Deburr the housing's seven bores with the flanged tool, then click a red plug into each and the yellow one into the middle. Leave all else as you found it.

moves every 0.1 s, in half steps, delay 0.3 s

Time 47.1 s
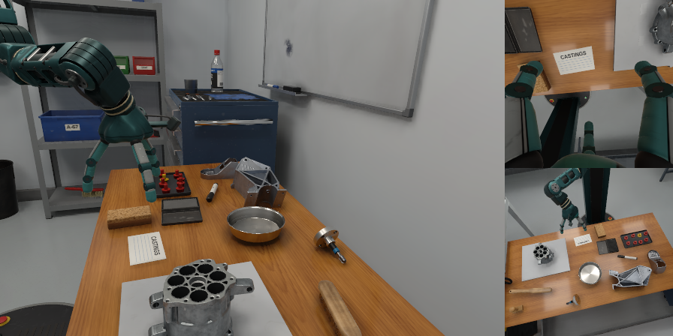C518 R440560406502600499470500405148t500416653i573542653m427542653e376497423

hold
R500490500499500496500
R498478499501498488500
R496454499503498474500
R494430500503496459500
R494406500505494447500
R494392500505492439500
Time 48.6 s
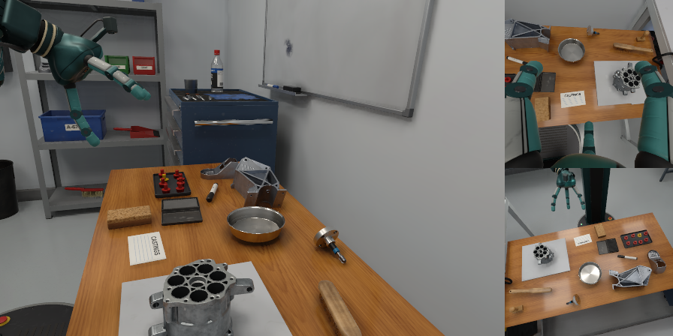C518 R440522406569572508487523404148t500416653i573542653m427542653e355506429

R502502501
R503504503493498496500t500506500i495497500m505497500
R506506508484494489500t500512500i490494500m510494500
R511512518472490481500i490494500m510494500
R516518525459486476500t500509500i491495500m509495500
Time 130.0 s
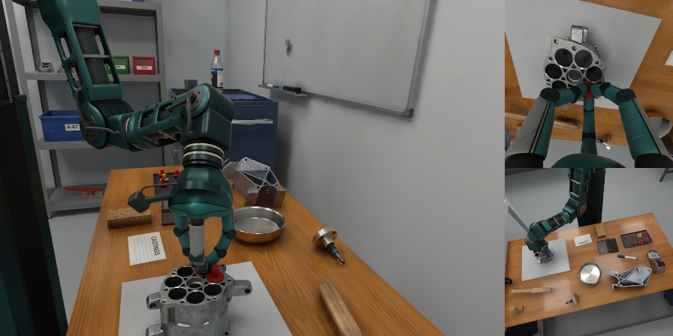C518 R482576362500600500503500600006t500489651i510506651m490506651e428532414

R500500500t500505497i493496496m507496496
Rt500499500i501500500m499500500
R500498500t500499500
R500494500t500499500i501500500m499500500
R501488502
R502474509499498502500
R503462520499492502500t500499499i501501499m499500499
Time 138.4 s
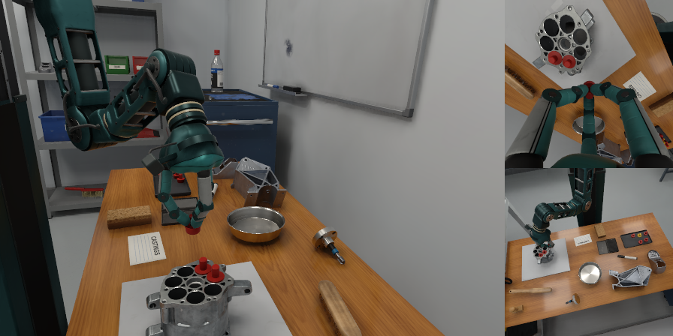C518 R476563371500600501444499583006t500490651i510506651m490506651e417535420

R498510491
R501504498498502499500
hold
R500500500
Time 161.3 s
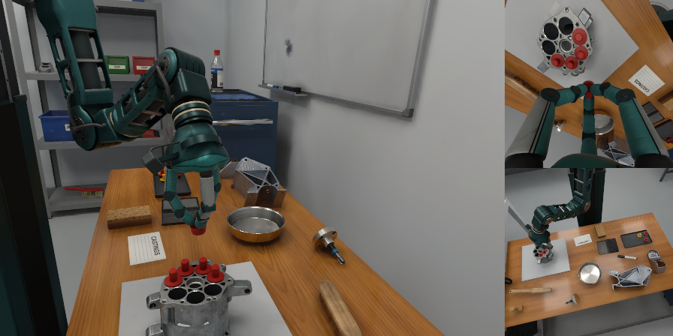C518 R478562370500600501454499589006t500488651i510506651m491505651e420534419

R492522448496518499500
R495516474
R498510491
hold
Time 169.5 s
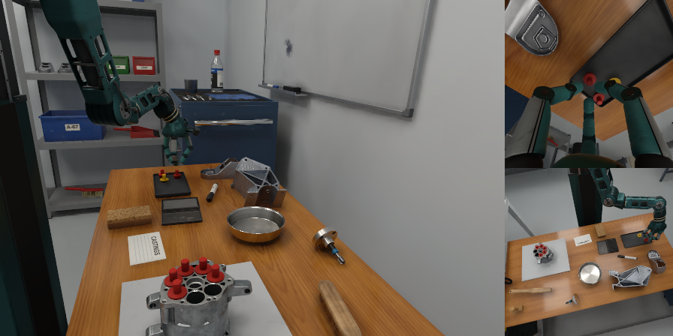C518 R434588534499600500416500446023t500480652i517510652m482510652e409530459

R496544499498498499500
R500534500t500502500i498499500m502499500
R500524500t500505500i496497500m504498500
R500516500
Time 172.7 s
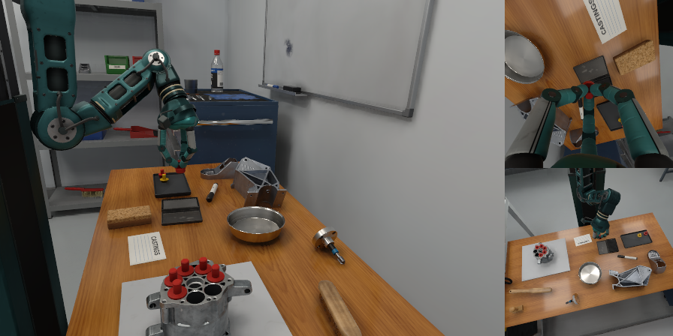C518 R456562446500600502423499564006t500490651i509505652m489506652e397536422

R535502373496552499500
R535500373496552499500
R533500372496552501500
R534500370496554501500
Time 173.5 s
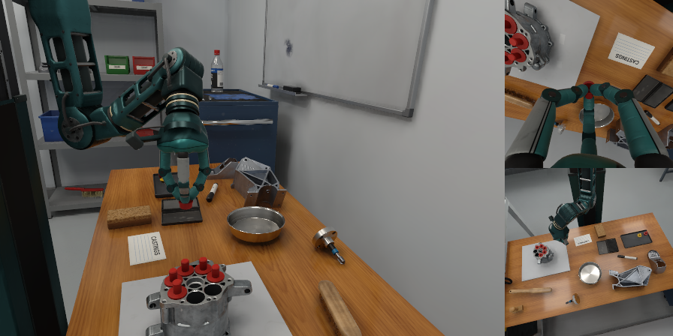C518 R470562394500600501488499599006t500490651i509505652m489506652e410536427

R532504374496552501500
R531506378496550501500
R526512397498542499500
R519518420498534499500
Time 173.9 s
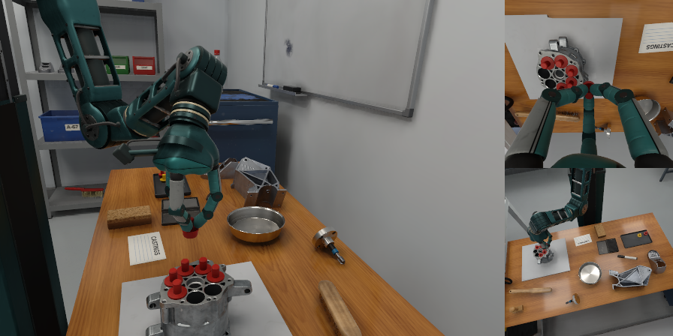C518 R477562367500600502525499597006t500490651i509505652m489506652e427532416

R512520451498520499500
R507516475498510499500
R502508492498504499500
R501502498
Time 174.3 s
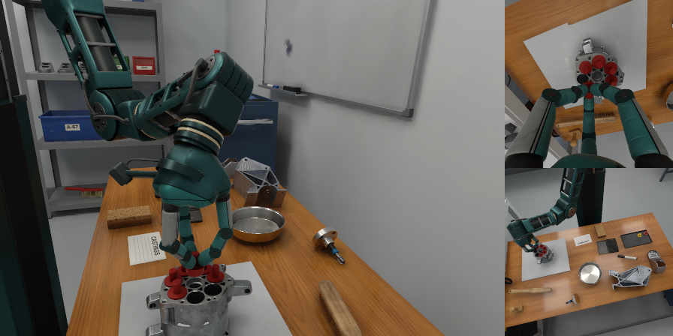C518 R481565348500600501551499586006t500490651i509505652m489506652e439525403

Rt500523485i469483474m532482473
hold
hold
R498504499
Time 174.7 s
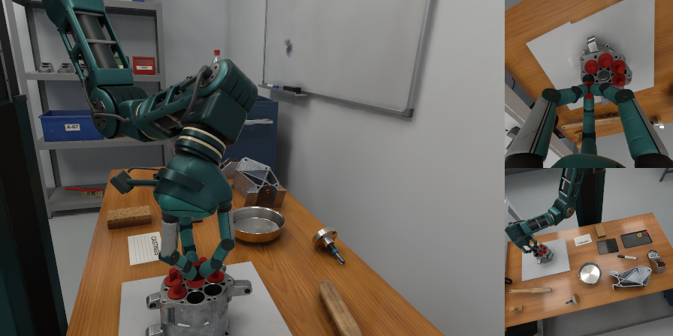C518 R482567346500600500553500585006t500490651i509505652m489506652e440523401

R498508499498500499500
R498512499
R498512499
R498512499
R500512500
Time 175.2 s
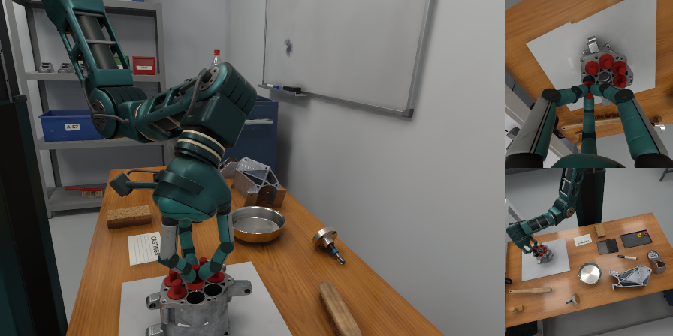C518 R482568346500600500553500585006t500490651i509505652m489506652e440523401

R499512502
R499512502
R500512500
R500512500
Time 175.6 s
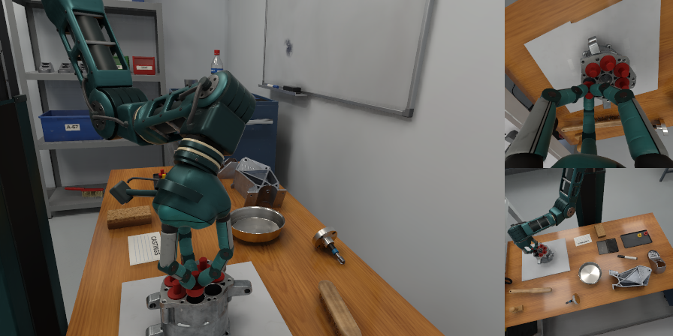C518 R482571346500600500553500585006t500490651i509505652m489506652e440524401

R500512500
R500512500i469483473m532482472
R500510500i469483473m532482472
R500510500i469483473m532482472
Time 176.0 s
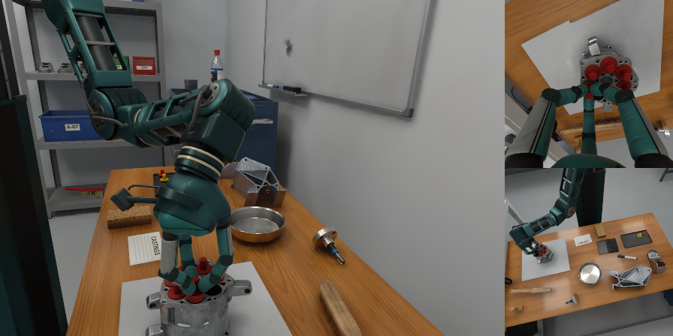C518 R482573346500600500553500585006t500490651i509505652m489506652e439524402

R500512500i469483473m532482472
R500512500i469483473m532482472
R500510500i469483474m532482473
R500510500i469484474m532482473
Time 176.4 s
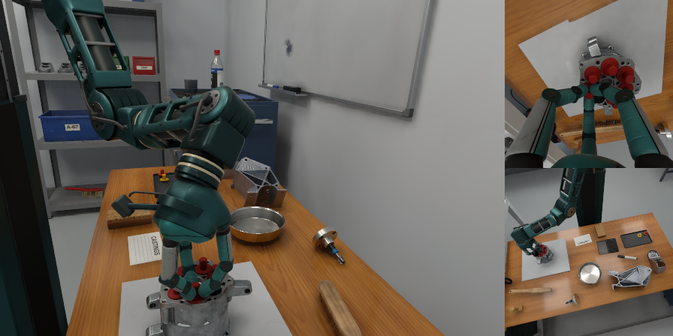C518 R482575346500600500553500585006t500490651i509505652m489506652e439524402

Ri469484474
Ri469484474
Ri469484474
Ri469484474
R500504500i469484474
R500500500t500515491i478489485m523488484
Rt500504498i494497497m506497497
Rt500499500i501500500m499500500
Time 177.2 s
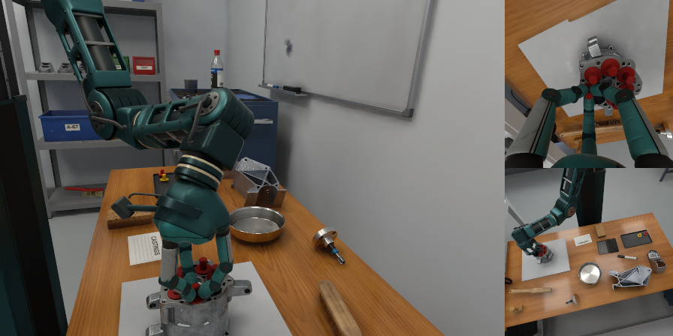C518 R482576346501600499553500585005t500490651i509505652m489506652e439524402

Rt500499500
Rt500498500i501501500m499501500
hold
hold
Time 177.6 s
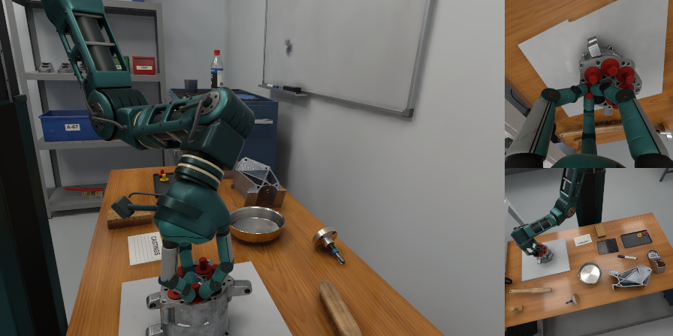C518 R482575346500600500553500585008t500488652i510506652m488507652e439524402

Ri501500499
Rm499500499
R500500500
R500496500
R500490500
R499484502
R501470511500496500500i500500501m500500501
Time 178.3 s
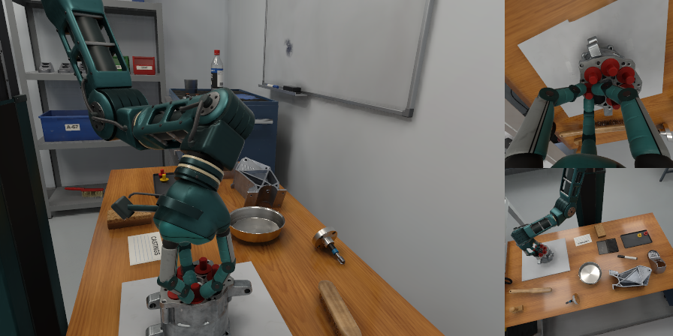C518 R482576346500600500553500585012t500486652i512507651m486508651e439524402

R502462528500488500500t500496500i504503501m497502501
R505464556499478502500t500495500i505503501
R507474583499468502500t500495500
R507486610500460500500m498501500
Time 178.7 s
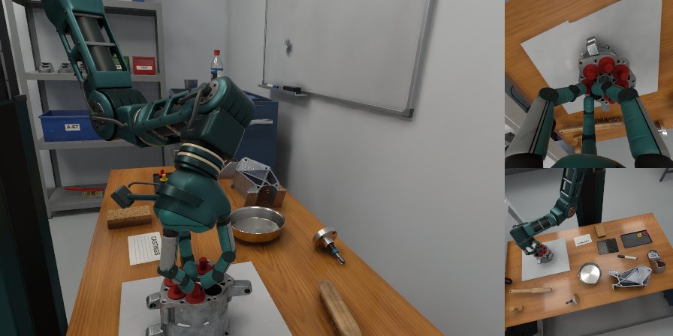C518 R482571348500600499551500586013t500486652i512507652m486508652e439525402

R505496626502454501500t500498501
R501502634502452501500
R496502634502452501500
R493502633502452501500
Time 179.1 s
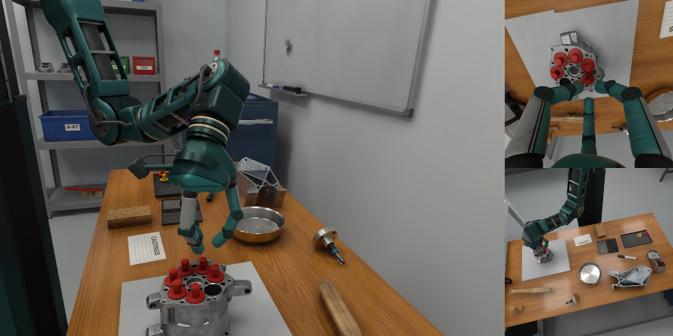C518 R483566366500600499529501596022t500481652i517510652m483510652e434529412

R491502633502452501500
R486502633502454501500
R482502632502454501500
R479502631502454501500
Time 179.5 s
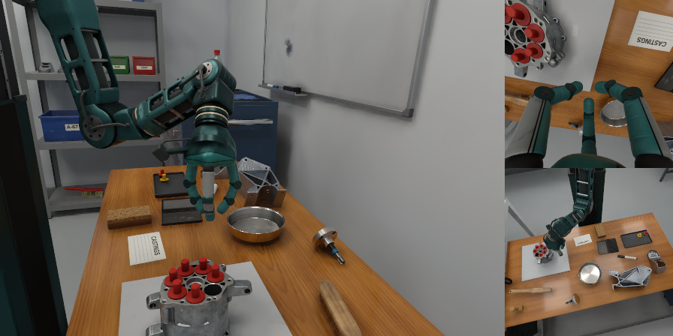C518 R482566394500600499494501600023t500480653i517510652m483510652e423534424

R475502630504454501500
R470502631504456501500
R466502630504456501500
R463502629502454501500
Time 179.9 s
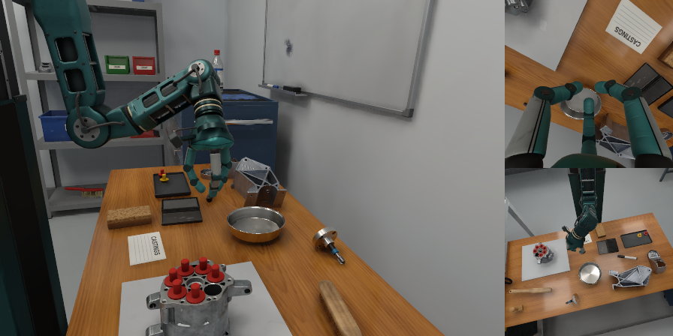C518 R478566422500600498462502592023t500480653i517510652m483510652e413536429

R460502630502454501500
R456502629504456501500
R451502625504456501500
R447500624504454501500
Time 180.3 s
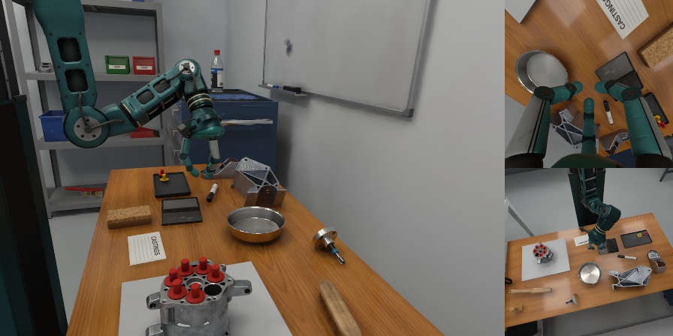C518 R470566449500600498434502575023t500480653i517510652m483510652e408536430

R445502624503454503500
R441502623501454502500
R438502621502454501500
R434500618504454501500
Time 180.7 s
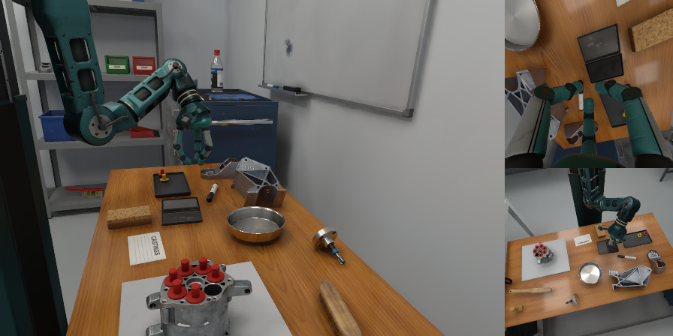C518 R460567474500600499413501550023t500480653i517510652m483510652e409536434

R431500617503452503500
R427502614501452502500
R426506612502452501500
R423514607502452501500
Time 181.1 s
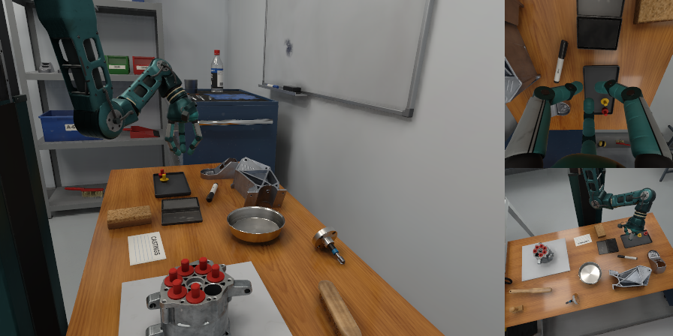C518 R446567499500600499402501518023t500480653i517510652m483510652e410535443

R423528599501454502500
R432550584501460502500
R443568569503466503500
R461578549504476501500
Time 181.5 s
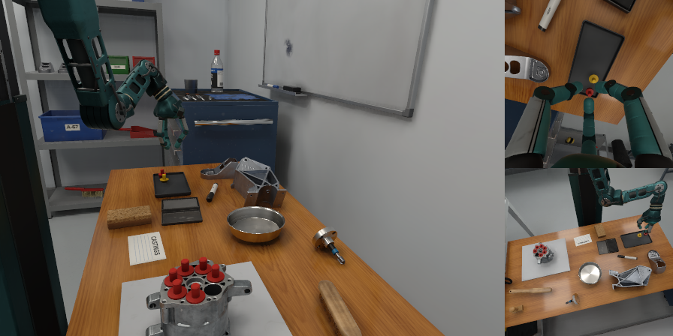C518 R431569521501600498401500484023t500480653i517510652m483510652e408532455

R477574531504484501500
R489558516
R496536505
R500516500
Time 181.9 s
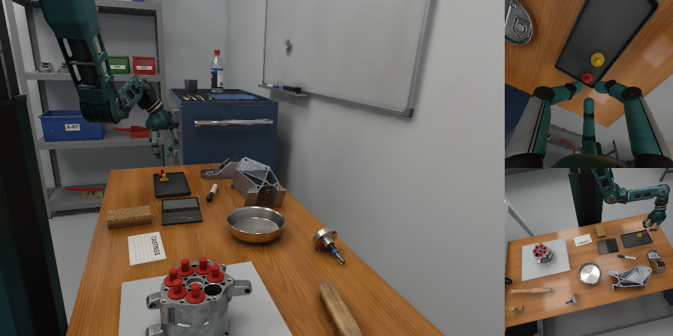C518 R420583533500600498407500463024t500480653i517510652m482510652e404530461

hold
R502500501500500500500
hold
hold
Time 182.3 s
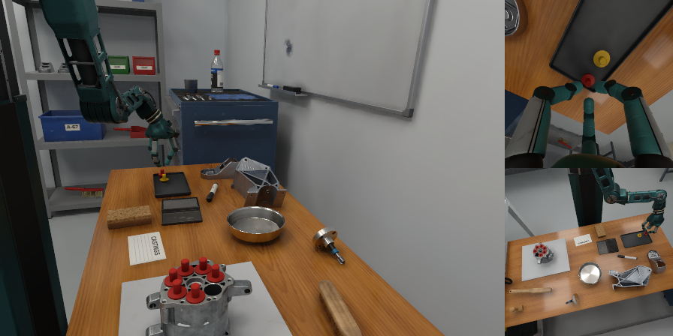C518 R419590535500600500408500461024t500480653i517510652m482510652e404529462

R500512500
R502526501
R502532501
R500530500t500503500i498499500m502499500
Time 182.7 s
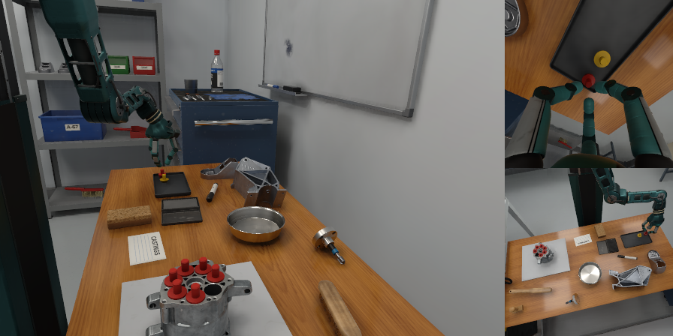C518 R419590535500600500408500461024t500480653i517510652m482510652e404529462

R500524500t500506500i496498500m504498500
R500516500
R500508500t500506500i496498500m504498500
Rt500506500i496498500m504498500
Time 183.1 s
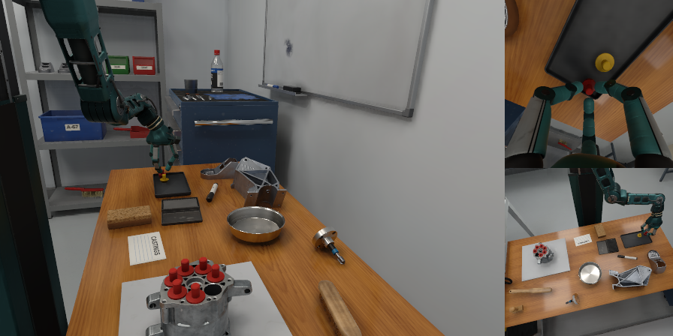C518 R419596535500600499408500461022t500481653i516510652m483510652e404529463

Rt500506500i496498500m504498500
Rt500504500i495497500m504498500
R500494500t500506497i493496496m507496496
R500484500t500516490i480489486m519489487
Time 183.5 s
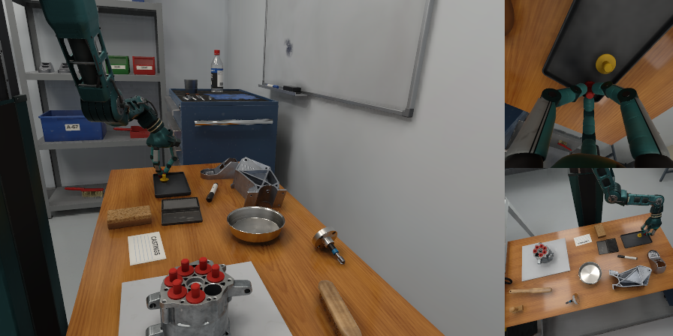C518 R419598535500600500408500461011t500488653i512507653m487507653e404529463

R500460500t500525483i470483475m530483476
R503434497500502500500t500526482i468482473m531482474
R512410489500506500500m531482474
R524398476500512500500
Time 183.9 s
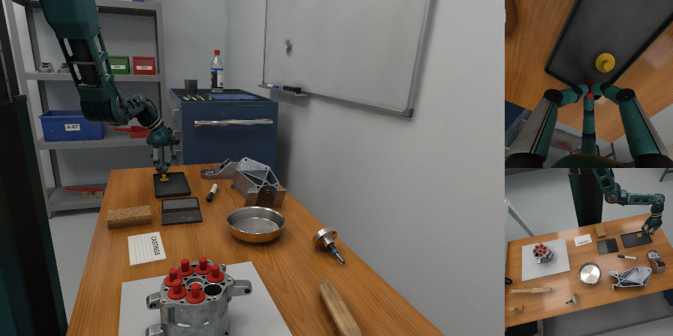C518 R419595535500600500408500461007t500491652i511506652m489506652e404529463

R540400455498520499500
R556412437498526499500
R568430422498532499500
R574450409498536499500
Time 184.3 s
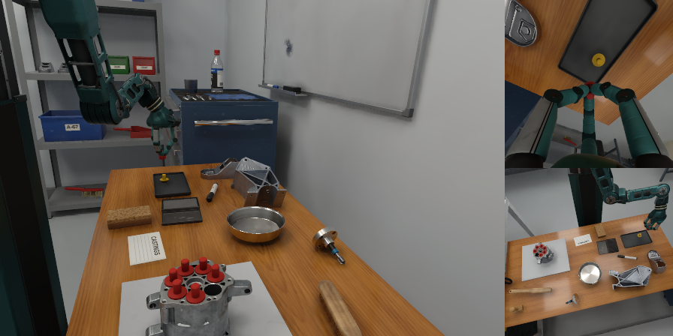C518 R423576532500600501406500466005t500491652i510506652m489506652e405530461

R579470400498540499500
R579486394498542499500
R577496391498542499500
R576500389498540499500
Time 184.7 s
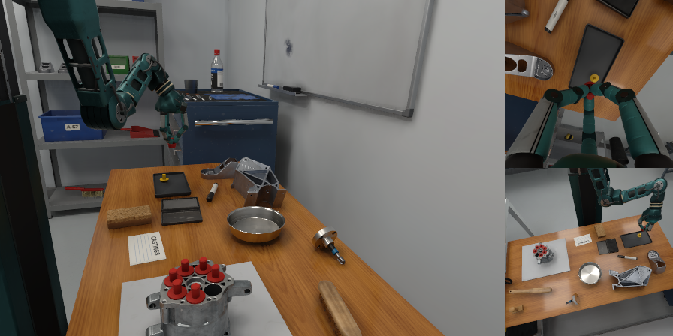C518 R437563515500600501401500489005t500491652i510506652m489506652e408532454

R573500386498540499500
R569500383498540499500
R564502381498540499500
R562502380498538499500
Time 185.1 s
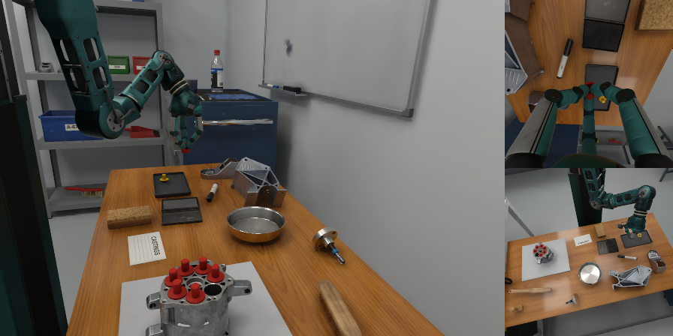C518 R452562492499600501402499518005t500491652i510506652m489506652e411535444

R559500377496538499500
R555500374497538497500
R551500375497540497500
R548502372498540499500
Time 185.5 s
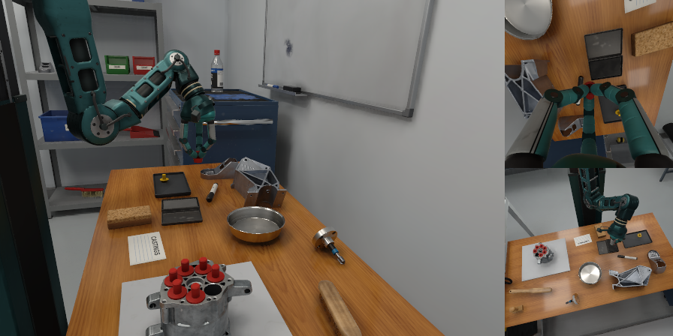C518 R465562468499600501410499544005t500491652i510506652m489506652e410536435

R544502371498538499500
R542502371496538499500
R538500369496538499500
R534500368498540499500
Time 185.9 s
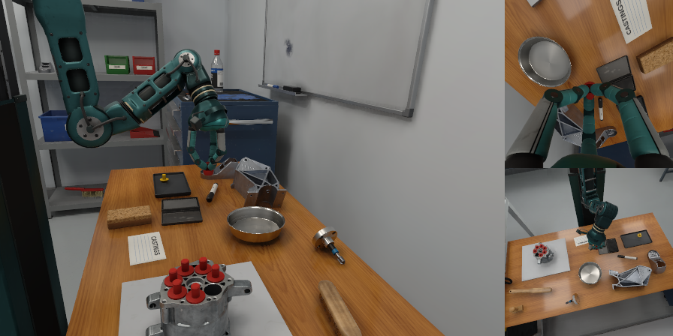C518 R476561442499600501426499567005t500491652i510506652m489506652e410536431

R528500367498540499500
R525500365496538499500
R521500364496540499500t500524484i469483474m531483474
R519500364496540499500
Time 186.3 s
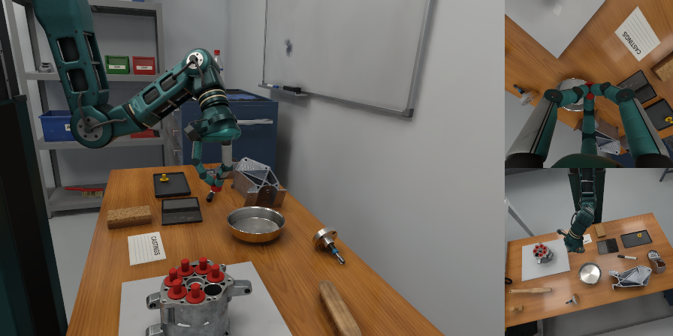C518 R483561415499600501447499585005t500491652i510506652m489506652e415536429

R514500365498540499500i469484474m532483474
R510500365498540499500i469484474m531483474
R504504366498542499500i469484474m532483474
R501506369496540499500i469484475m532483474
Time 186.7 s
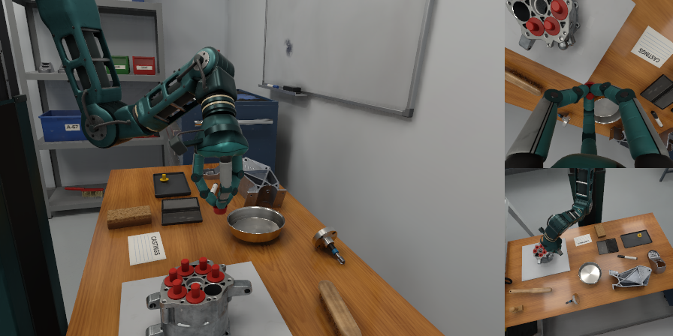C518 R487561387500600501473499596005t500491652i510506652m489506652e425534423

R499512387496534499500i469484475m532483474
R498518412498528499500i469484475m532483474
R497520445498518501500i469484475m532483474
R498518472498510499500i469484475m532483474
